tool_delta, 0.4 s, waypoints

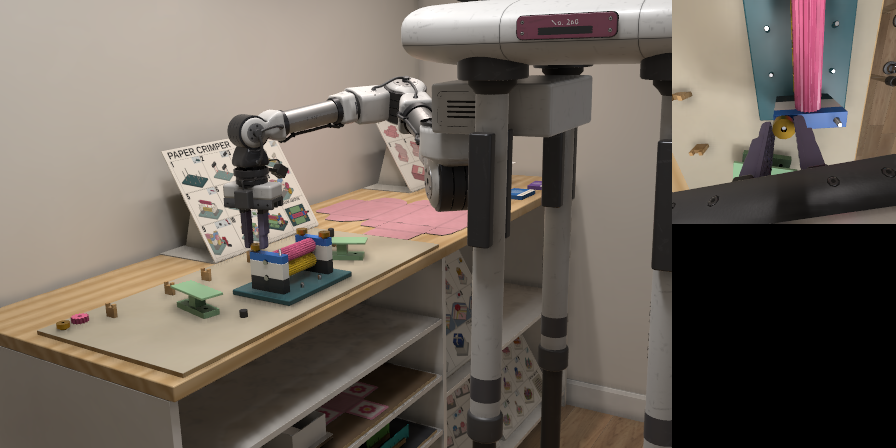R -178 400 1531, 1 100 0, 90 -1 -43, 24. Base. Camera 1381, -1 23 97, 100 4 0

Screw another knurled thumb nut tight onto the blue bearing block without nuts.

R500500501500500526513 B500500500
